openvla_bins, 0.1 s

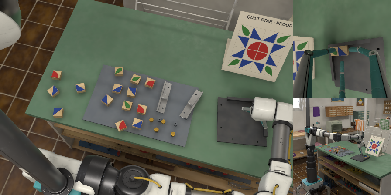R 497 68 1365, 30 10 95, -65 75 13, 53, tips 0 -33 199, 29 16 199, -29 17 200. Base. Camera 1333, 0 -41 -91

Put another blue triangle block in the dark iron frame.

111 124 126 127 126 129 80 128 128 128 128 128 128 128 128 128 128 128 128
